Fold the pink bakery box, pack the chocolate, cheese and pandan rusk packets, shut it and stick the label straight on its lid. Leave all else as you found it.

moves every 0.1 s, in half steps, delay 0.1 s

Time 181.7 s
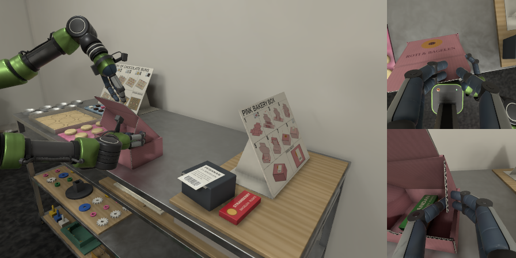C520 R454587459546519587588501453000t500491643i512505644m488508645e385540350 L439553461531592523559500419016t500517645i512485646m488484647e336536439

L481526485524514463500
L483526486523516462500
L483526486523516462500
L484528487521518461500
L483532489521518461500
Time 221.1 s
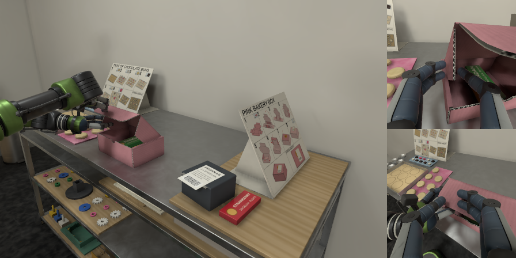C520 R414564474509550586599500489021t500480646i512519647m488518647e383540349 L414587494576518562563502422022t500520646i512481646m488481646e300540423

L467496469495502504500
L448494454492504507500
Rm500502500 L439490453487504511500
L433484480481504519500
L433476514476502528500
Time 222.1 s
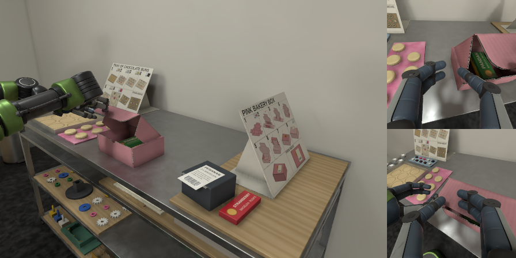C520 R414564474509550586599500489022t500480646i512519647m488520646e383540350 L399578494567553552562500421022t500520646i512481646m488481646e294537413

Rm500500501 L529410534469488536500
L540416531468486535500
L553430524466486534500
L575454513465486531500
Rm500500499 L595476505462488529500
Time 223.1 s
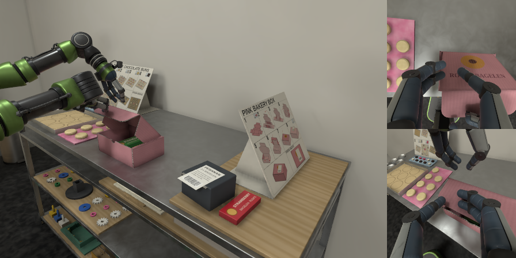C520 R415564474510550586599500489022t500480646i512519647m488519646e383540349 L429564500528593522575493434022t500520646i512481646m488481646e331536447

L585574507482498513500
Rm500500501 L577582509485500510500
L570582510486500509500
L547560505
hold
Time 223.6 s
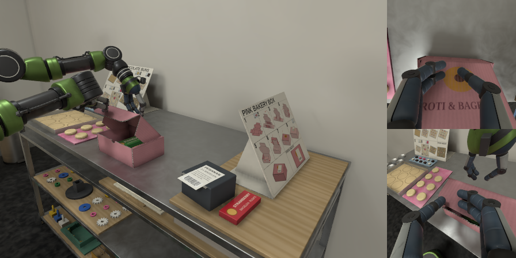C520 R414564474510550586599500489022t500480646i512519647m488519647e383540349 L446579502518598509577492436022t500520646i512481646m488481646e349526458

L504512500
Rm500501500
L498500499500500500500
Rm500501500 L498500499
hold
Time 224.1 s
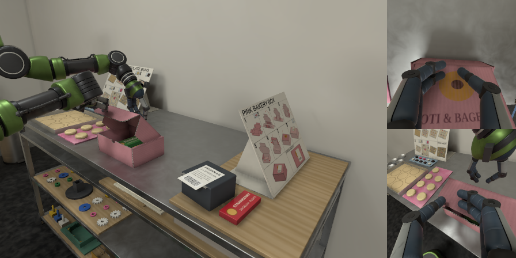C520 R414564474509550586599500489022t500480646i512519647m488519647e383540349 L447582502518598509577492436022t500520646i512481646m488481646e352524460

hold
R498502499504502500500 L495506488
R499508497509502500500 L491514479498498499500
R497518494514500499500 L490514476
R494530490520496497500 L491510484
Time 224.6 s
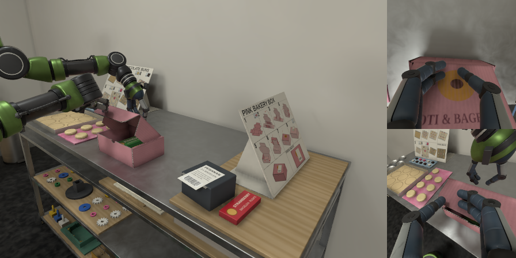C520 R414565474510547588599501488022t500480646i512519647m488519647e382540349 L447583500517598508577492437022t500520646i512481646m488481646e352524459

R492544489524496497500 L494504490
R494552490526498498500 L495504493
R498554495524500497500 L496504495
R504552502520500497500 L496504495
R508548506515500497500
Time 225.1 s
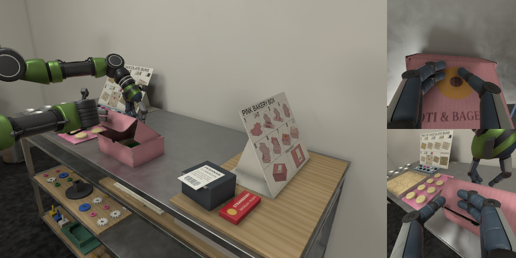C520 R414574472509532594600500490021t500480646i512519647m488518646e381540346 L446585498518598508577491437022t500520646i512481646m488481646e350526457

R509542512514500499500 L496502495
R510538515516500500500m500503501 L496502495m500499501
R512532516519500499500 L496504495
R509522512m500504501
Rm500505502
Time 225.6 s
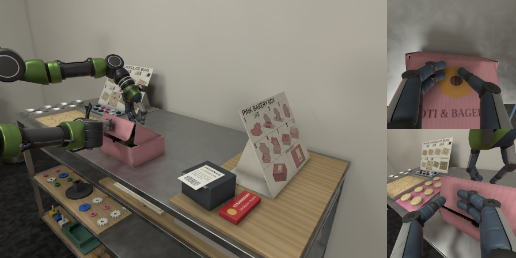C520 R416582475509521597600501490021t500480646i512519647m488517646e383540350 L446585498518598508577491437021t500520646i512481646m488482646e350526457

R503502504503500499500
Rm500506502
hold
Rm500506502 Lm500498501
R500500504504502500500m500507502 L497502496500502500500
R502506510510502498500 L496504498500504500500
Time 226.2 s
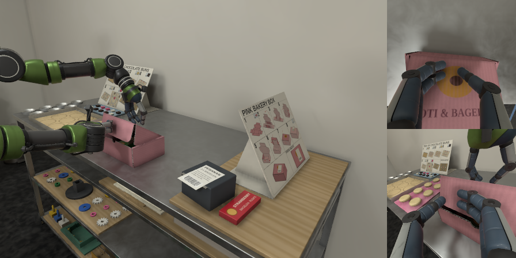C520 R416583475510519598600500490021t500480646i512519647m488517646e384540352 L446585498518598508577491437021t500520646i512481646m488482646e350526457

R501512512513504498500m500507502 L496506498
R499518506513502498500m500507502 L495508497
R496520500510502498500 L494510494m500497501
R495522497 L492512494
R495518497
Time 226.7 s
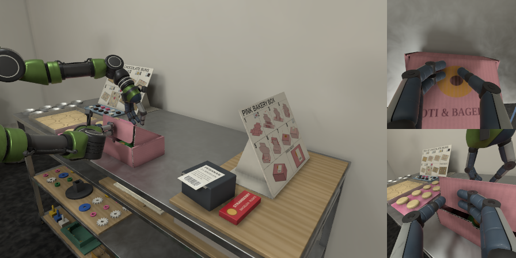C520 R416585476512512599599500488022t500480646i512519647m488519647e386540354 L445586497518598508576491436021t500520646i512481646m488482646e350526457

Rm500505501 L494510494m500496502
R498504499
hold
Lm500495502
Rm500504501
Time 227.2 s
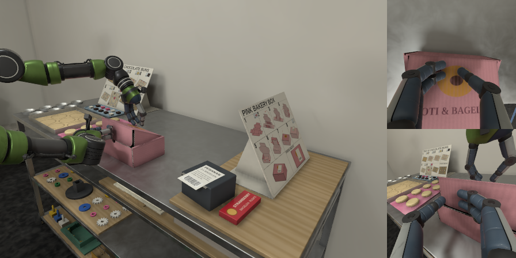C520 R416588476512511599599500488022t500480646i512519647m488520647e386540355 L445586497518598508576491436021t500520646i512481646m488482646e349526457

hold
R499498502 L496508495
R496500498 L494510494m500494502
R487496486
R475488471 L492512494
R464480458 L493516492m500494502
R458474452m500499500 L491518491
R459466453m500497499 L491520491m500493503
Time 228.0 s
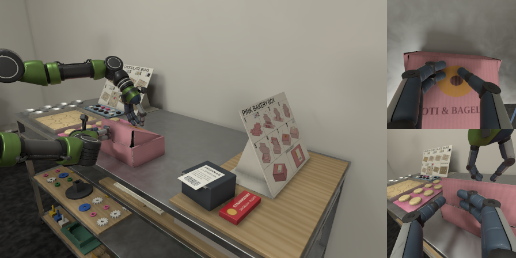C520 R413587472512511599599500488023t500480646i512519647m488523648e383540350 L445587497518598508576491436021t500520646i512481646m488482646e349527456

R464456458m500496499 L491518491
R471448466 L491522491
R477446474 L494518494
R486458483
L495510497
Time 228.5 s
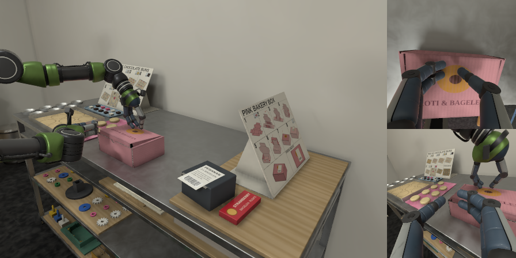C520 R406579464512511599599500488022t500480646i512519647m488519647e376540338 L444590496518598508576491436022t500520646i512481646m488481647e349527456

hold
hold
hold
L495506497
Lm500495501
hold
